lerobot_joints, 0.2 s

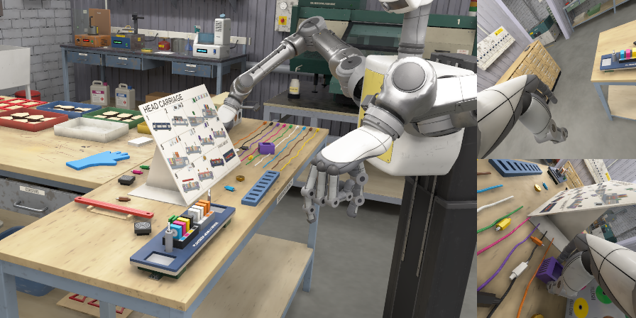R joints 60 108 -90 117 126 -21 -68, 473 -531 27, 21 -14 -97, 56 83 0, 22, tips 14 24 134, 16 75 136, 7 49 67, -11 46 60. L joints 74 128 -80 141 73 -49 57, 433 510 229, 0 0 -100, -97 -24 0, 37, tips 13 -14 134, 16 -88 136, 7 -47 80, -11 -43 71. Torso joints 688. Base. Camera 725 1198 551, -18 -93 -31, -98 17 5
{"right_j1.pos": 60.4, "right_j2.pos": 108.3, "right_j3.pos": -90.0, "right_j4.pos": 116.8, "right_j5.pos": 126.3, "right_j6.pos": -21.2, "right_j7.pos": -67.8, "right_grip.pos": 21, "right_thumb_x.pos": 14.2, "right_thumb_y.pos": 23.6, "right_thumb_z.pos": 134.0, "right_index_x.pos": 16.2, "right_index_y.pos": 74.6, "right_index_z.pos": 135.6, "right_middle_x.pos": 7.2, "right_middle_y.pos": 48.8, "right_middle_z.pos": 67.4, "right_ring_x.pos": -10.9, "right_ring_y.pos": 46.2, "right_ring_z.pos": 60.1, "left_j1.pos": 73.7, "left_j2.pos": 127.8, "left_j3.pos": -79.6, "left_j4.pos": 141.0, "left_j5.pos": 73.1, "left_j6.pos": -49.2, "left_j7.pos": 57.5, "left_grip.pos": 36, "left_thumb_x.pos": 12.6, "left_thumb_y.pos": -13.7, "left_thumb_z.pos": 133.6, "left_index_x.pos": 16.4, "left_index_y.pos": -87.8, "left_index_z.pos": 135.5, "left_middle_x.pos": 6.9, "left_middle_y.pos": -46.8, "left_middle_z.pos": 79.9, "left_ring_x.pos": -10.7, "left_ring_y.pos": -43.4, "left_ring_z.pos": 71.3, "t1.pos": 688.3, "forward.pos": 0.0, "left.pos": 0.0, "turn_left.pos": 0.0}

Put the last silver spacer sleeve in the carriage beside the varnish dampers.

{"right_j1.pos": 60.4, "right_j2.pos": 108.3, "right_j3.pos": -90.0, "right_j4.pos": 116.8, "right_j5.pos": 126.2, "right_j6.pos": -21.2, "right_j7.pos": -67.7, "right_grip.pos": 23, "right_thumb_x.pos": 13.9, "right_thumb_y.pos": 22.0, "right_thumb_z.pos": 133.1, "right_index_x.pos": 17.3, "right_index_y.pos": 76.4, "right_index_z.pos": 135.6, "right_middle_x.pos": 7.2, "right_middle_y.pos": 48.4, "right_middle_z.pos": 67.6, "right_ring_x.pos": -10.9, "right_ring_y.pos": 46.1, "right_ring_z.pos": 60.4, "left_j1.pos": 73.7, "left_j2.pos": 127.8, "left_j3.pos": -79.6, "left_j4.pos": 141.0, "left_j5.pos": 73.1, "left_j6.pos": -49.2, "left_j7.pos": 57.4, "left_grip.pos": 36, "left_thumb_x.pos": 12.8, "left_thumb_y.pos": -13.3, "left_thumb_z.pos": 133.7, "left_index_x.pos": 16.2, "left_index_y.pos": -88.1, "left_index_z.pos": 135.5, "left_middle_x.pos": 6.9, "left_middle_y.pos": -46.8, "left_middle_z.pos": 80.0, "left_ring_x.pos": -10.7, "left_ring_y.pos": -43.4, "left_ring_z.pos": 71.4, "t1.pos": 688.2, "forward.pos": 0.0, "left.pos": 0.2, "turn_left.pos": 0.0}
